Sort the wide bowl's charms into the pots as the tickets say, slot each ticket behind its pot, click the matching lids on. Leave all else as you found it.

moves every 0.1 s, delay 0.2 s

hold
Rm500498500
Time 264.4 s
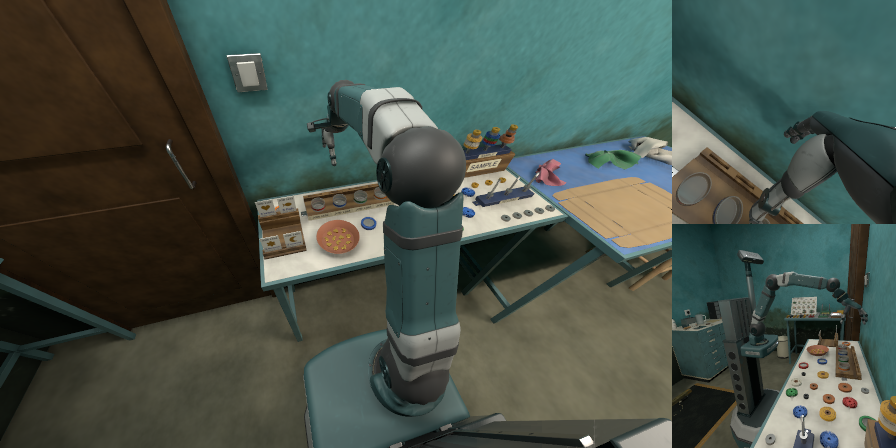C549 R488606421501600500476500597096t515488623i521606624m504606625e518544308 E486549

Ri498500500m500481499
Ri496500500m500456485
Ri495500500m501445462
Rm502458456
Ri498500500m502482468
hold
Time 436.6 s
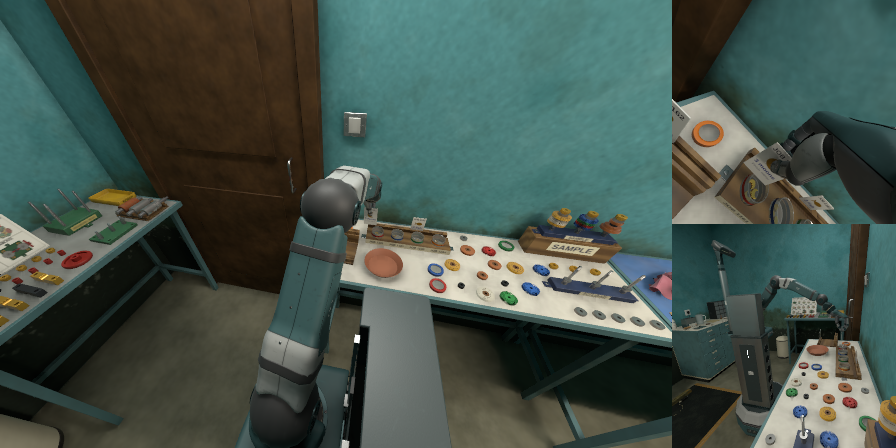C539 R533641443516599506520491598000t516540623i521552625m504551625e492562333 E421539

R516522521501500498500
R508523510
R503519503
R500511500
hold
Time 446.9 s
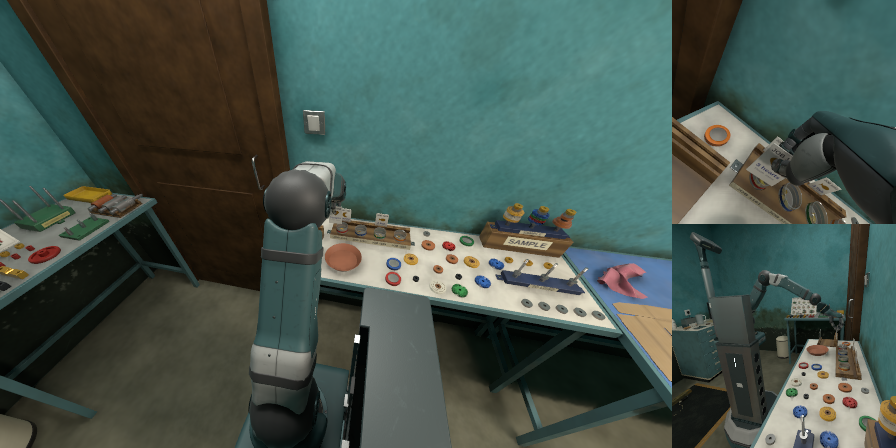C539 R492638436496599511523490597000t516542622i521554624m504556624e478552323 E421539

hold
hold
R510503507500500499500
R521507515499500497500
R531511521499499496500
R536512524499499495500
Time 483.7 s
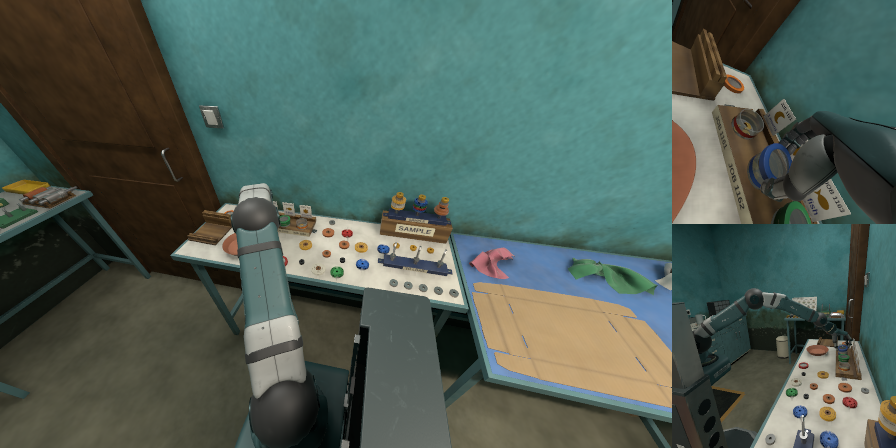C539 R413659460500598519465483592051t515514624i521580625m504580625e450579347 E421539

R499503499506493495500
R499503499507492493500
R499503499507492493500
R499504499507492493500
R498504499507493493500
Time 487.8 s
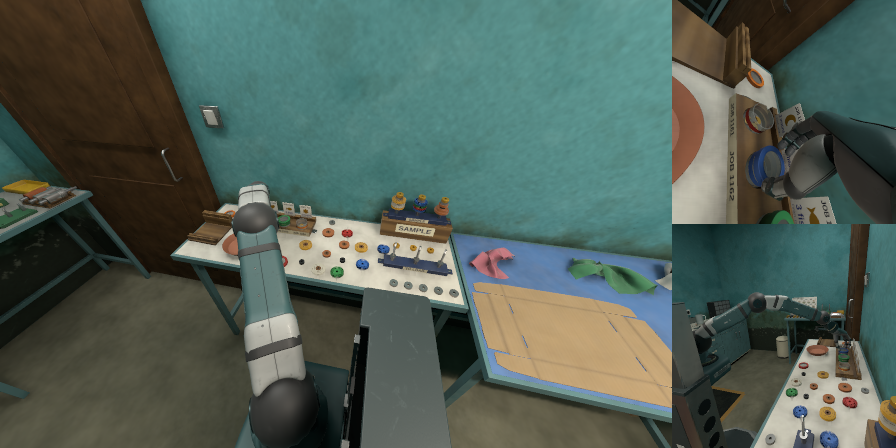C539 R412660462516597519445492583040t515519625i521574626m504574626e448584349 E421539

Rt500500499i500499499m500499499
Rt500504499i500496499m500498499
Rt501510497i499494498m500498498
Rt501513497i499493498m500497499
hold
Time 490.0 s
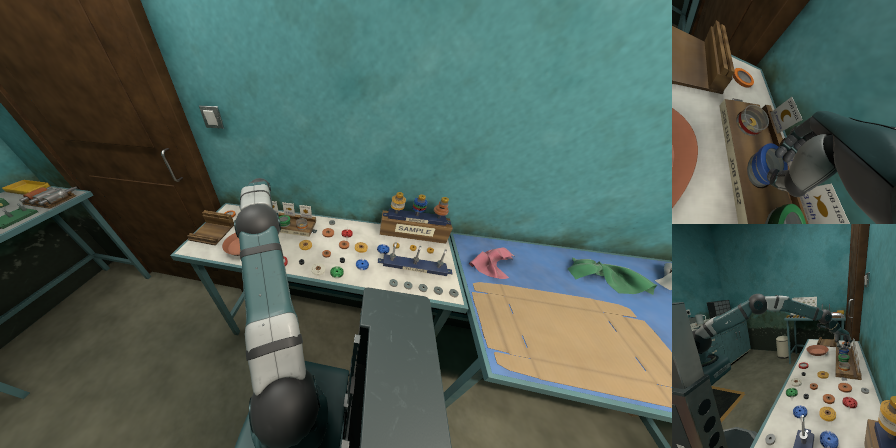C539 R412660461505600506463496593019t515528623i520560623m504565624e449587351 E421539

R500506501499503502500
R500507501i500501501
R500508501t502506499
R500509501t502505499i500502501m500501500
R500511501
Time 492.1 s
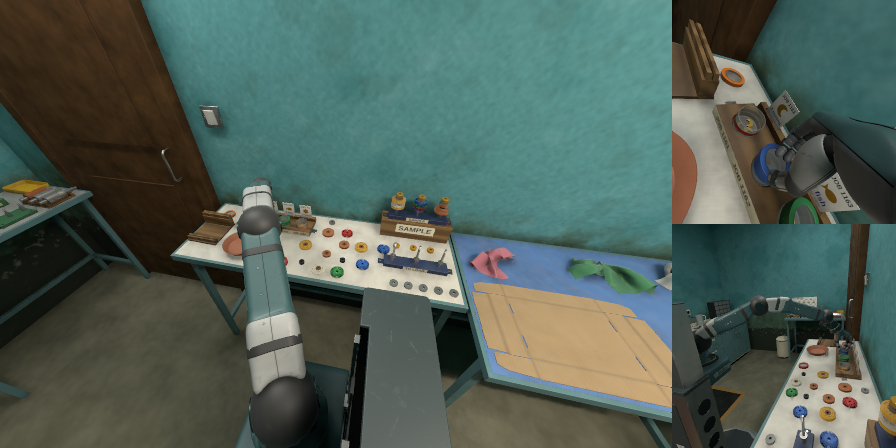C539 R412659461500600501472499596023t515528623i521564624m504568624e449587351 E421539

R530467506500505500500m500510500
R541479508499506500500
R546492508499507500500
R541499508500506500500
R533500506500505500500
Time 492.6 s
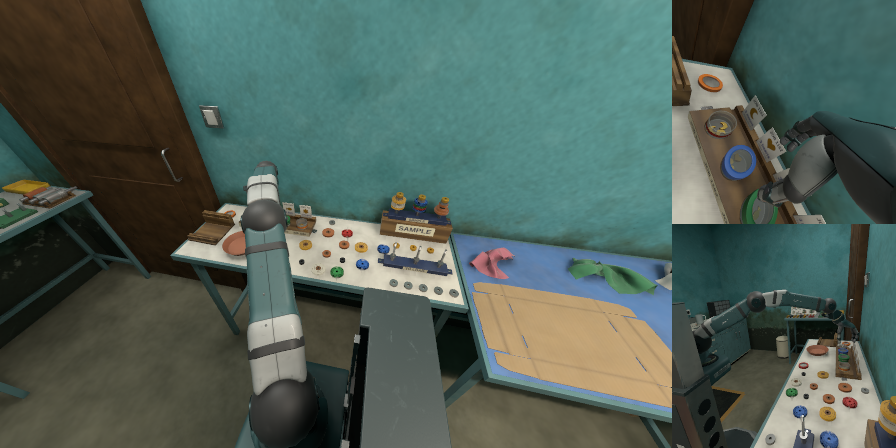C539 R426645464500600501479499598068t515505625i521588626m504588626e456582350 E421539

R519500503
hold
hold
R501501500
hold
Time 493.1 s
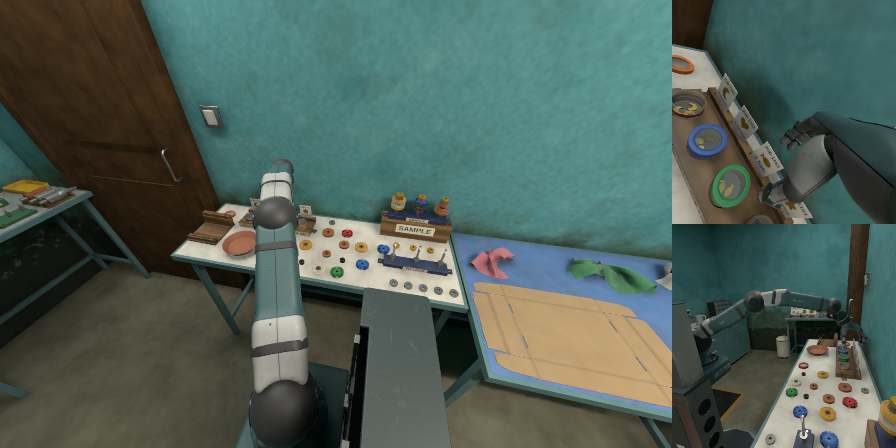C539 R438645466500600501485499599068t515505624i521588626m504588626e459582351 E421539

B506500500
B516500500
B528500500
B538500500
B547500501
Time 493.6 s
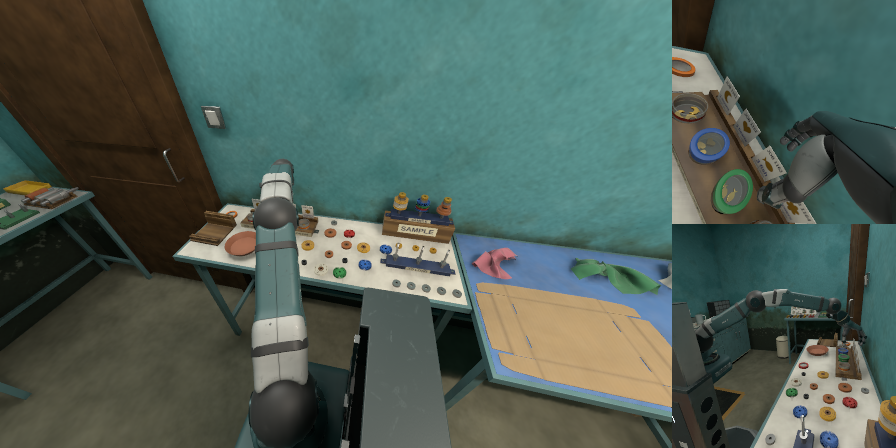C539 R438645466500600501485499599068t515505624i521588626m504588626e459582351 E421539

B555500501
R499500500 B560500500
B564500500
B565500501
B565500501
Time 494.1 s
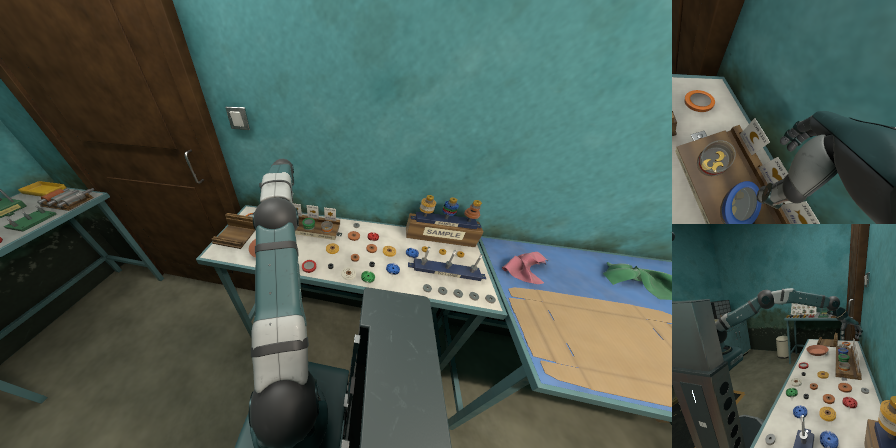C539 R438645466500600501485499599068t515505624i521588626m504588626e459582351 E421539

B563500500
B558500500
B551500500
B543500500
B534500500
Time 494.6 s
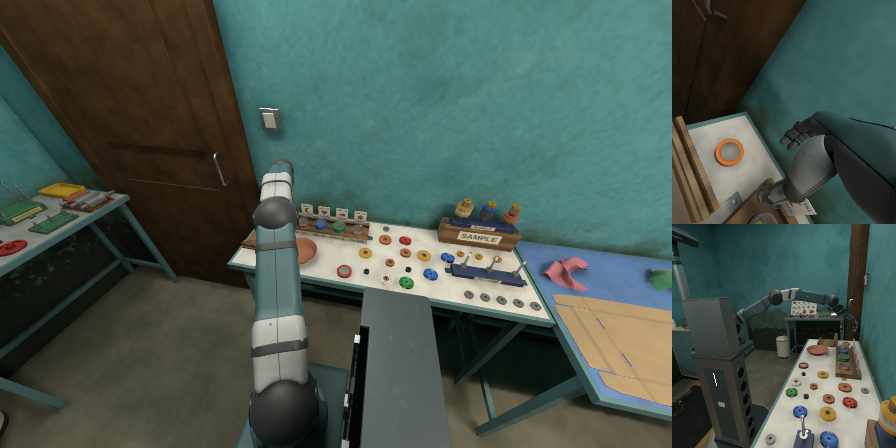C539 R438645466500600501485499599068t515505624i521588626m504588626e460582351 E421539

B523500501
B511500501
hold
hold
hold
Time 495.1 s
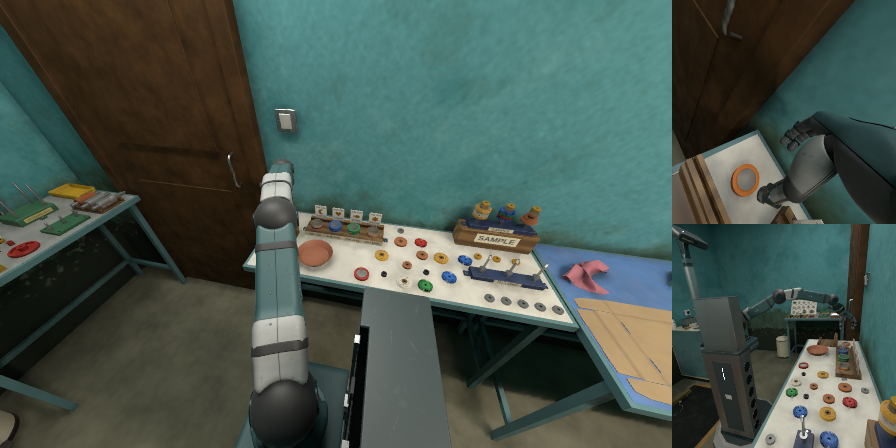C539 R438645466500600501485499599068t515505624i521588626m504588626e460582351 E421539

hold
hold
R500502500
R501512501
R503524502
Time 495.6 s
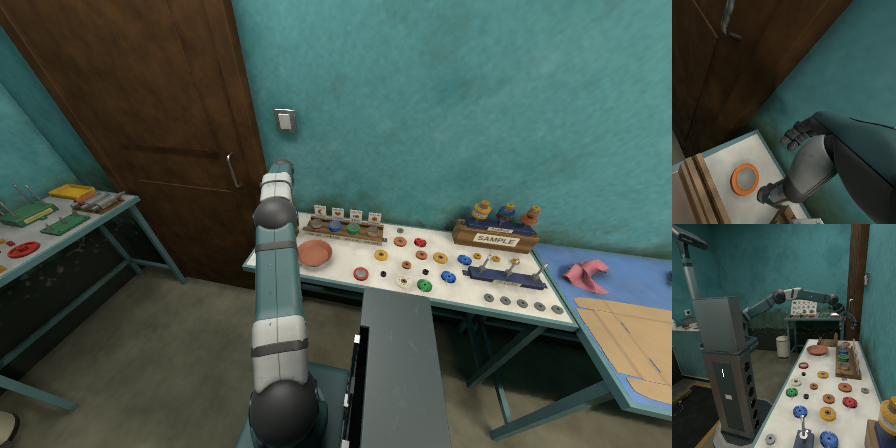C539 R438645466500600501485499599068t515505624i521588626m504588626e459582351 E421539

R504534502500501500500
R504537502
R504534502
R503526502
R502514501
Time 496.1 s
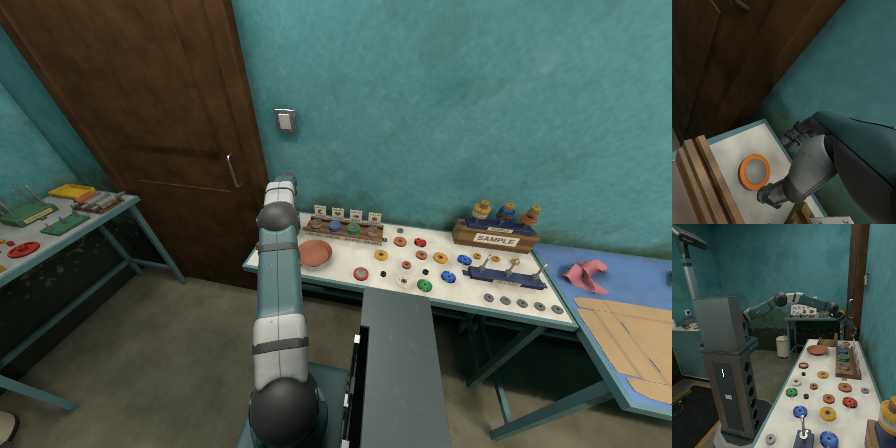C539 R440662467500600501486499599068t515505624i521588626m504588626e460588354 E421539

hold
hold
hold
R496509499t500502500i500501500m500499500
R493518498500499500500t500507500i500498500m500498500
R494520499t500502500i500501500m500499500
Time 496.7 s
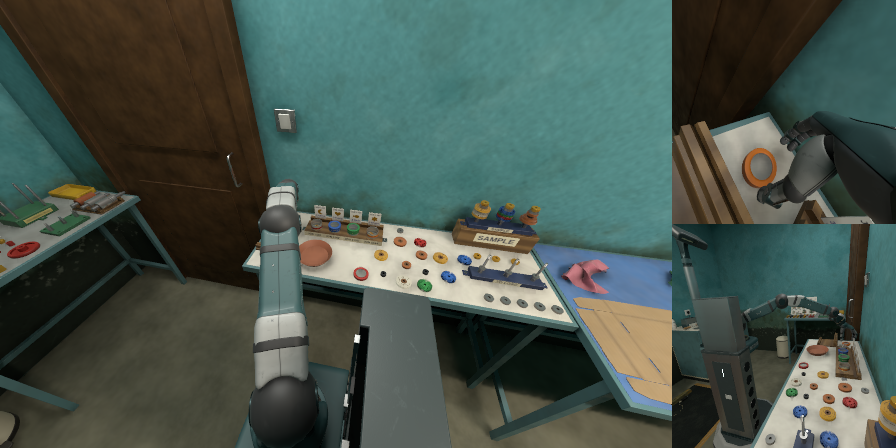C539 R440666467500600501486499599068t515505624i521588626m504588626e460590355 E421539

R497516499t500507500i500496500m500497500
R499509499t500499500i500498500m500499500
Rt500498500
Rm500501500
Rt500497500
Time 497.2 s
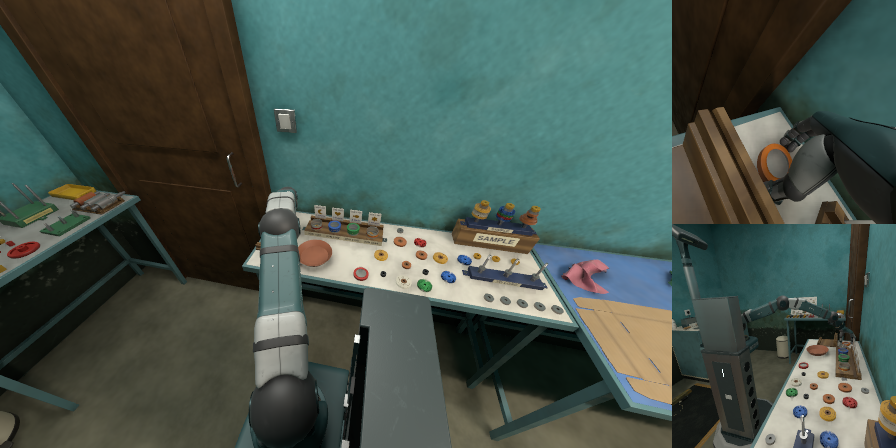C539 R438674467500600501485499599062t515509625i521586626m504585626e459593356 E421539

Rt500505500i500496500m500495500
Rt500510500i500490500m500490500
Rm500495500
Rt500499500i500500499m500495500
Rt500503499i500499499m500499499
Rt500509499i500495499m500497499
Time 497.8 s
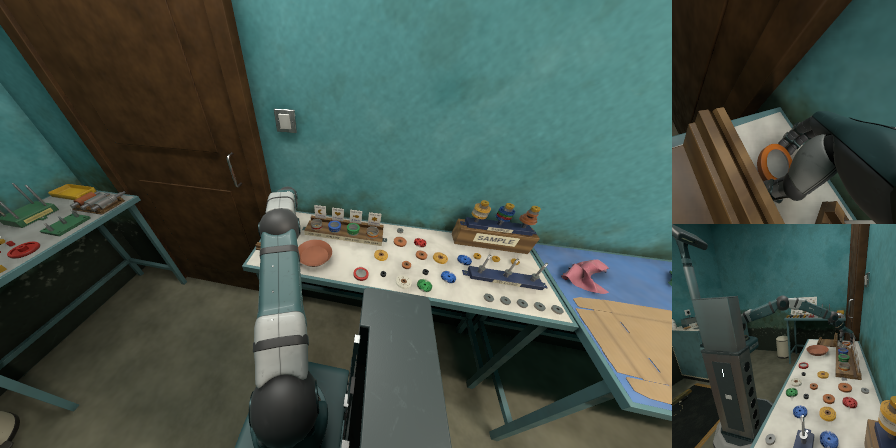C539 R438674467500600501485499599053t515512625i521580626m504579626e459593356 E421539

Rt501515498i500491499m500497499
Rt501515498i500491499m500496499
Rt501516498i499490499m500494499
hold
Rm501494499
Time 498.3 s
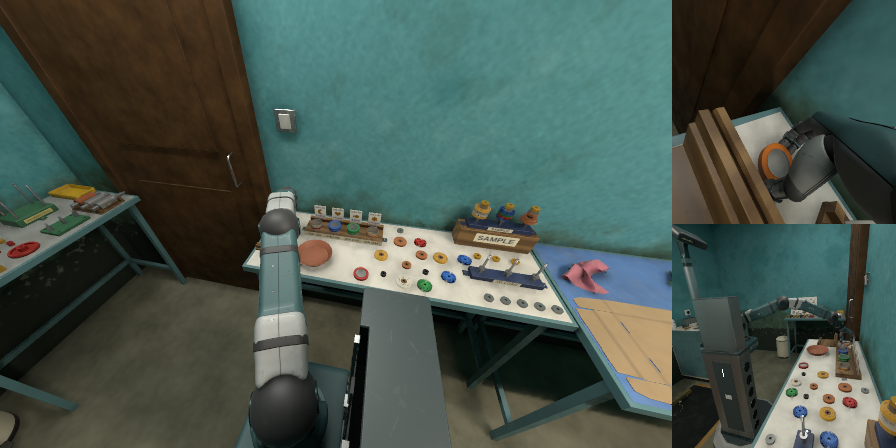C539 R438674467500600501485499599051t515513624i521580625m504579625e459593356 E421539

R500496500
R500491500
R500481500501500500500
R500471500
R502460499501500500500
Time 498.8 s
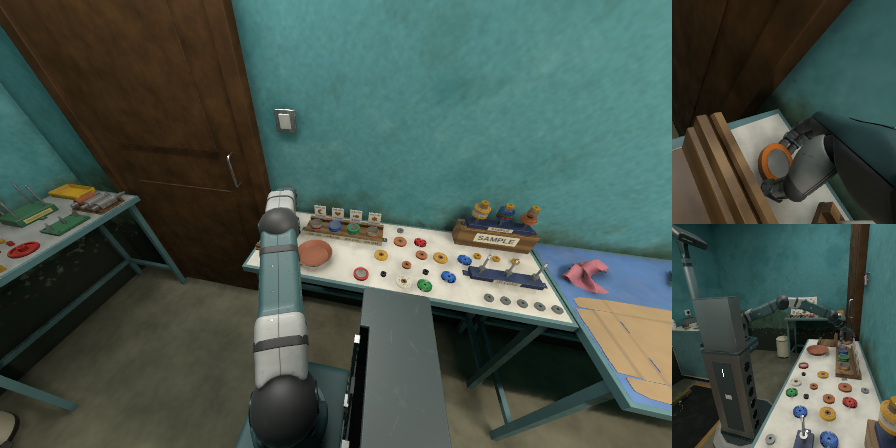C539 R438670467500600501485499599051t515513624i521580625m504578625e459591355 E421539

R507454497502501500500
R522460492502503501500
R537473487502506501500
R547487485502507500500
R551496484502507500500
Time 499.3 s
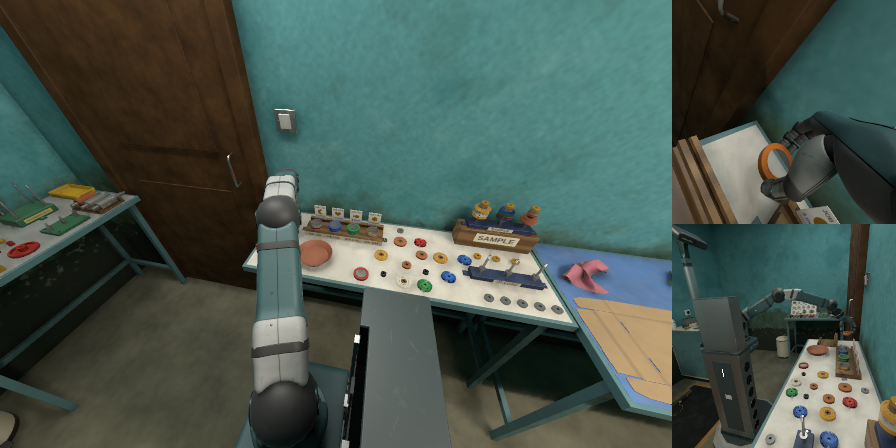C539 R447650464499600505490495599051t515513624i521580625m504578625e463576348 E421539

R553499483502508500500
R553500483502508500500
R553500483502508500500
R553500483502509500500
R553500483502509500500
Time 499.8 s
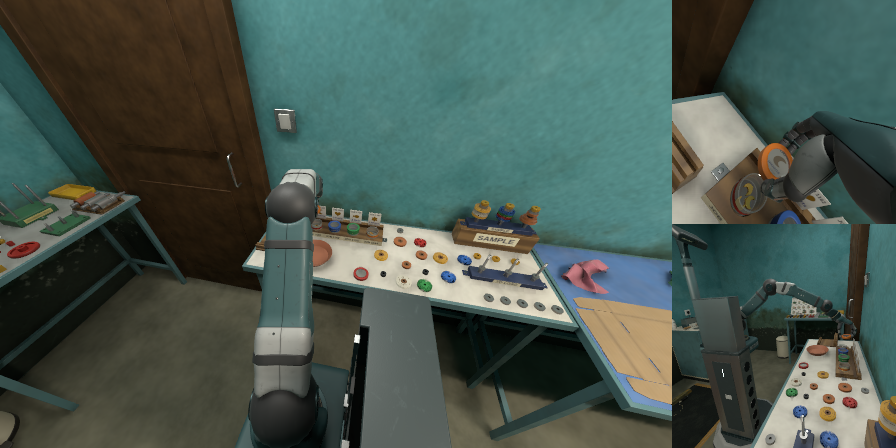C539 R475649455500600510505490599051t515513624i521580625m504578625e474565339 E421539

R553500483502508499500
R553500483502509499500
R553500483502509500500
R553500483502509499500
R553499483502509499500
